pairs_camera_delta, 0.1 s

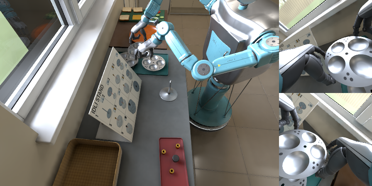R -10 -334 1073, 6 72 69, -99 15 -8, 49, tips 11 0 124, 20 94 125, 6 34 76. L 26 -217 982, -2 48 88, 94 -28 18, 48, tips 11 -1 124, 22 -94 125, 6 -34 76. Base. Camera 810, -3 -60 -80

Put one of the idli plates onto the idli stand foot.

R: position x=+1 y=+2 z=-4 rotation rx=-0.2 ry=-0.2 rz=-0.1 grip=-2 thumb thumb_x=+4 thumb_y=+1 thumb_z=+0 index index_x=+2 index_y=-1 index_z=+0 middle middle_x=+0 middle_y=+0 middle_z=+0 | L: position x=+1 y=-2 z=+0 rotation rx=+0.4 ry=+0.1 rz=+0.4 grip=-1 thumb thumb_x=+4 thumb_y=+0 thumb_z=+0 index index_x=+2 index_y=+2 index_z=+0 middle middle_x=+0 middle_y=+0 middle_z=+0 | base forward=-8 left=+52 turn_left=+0.1
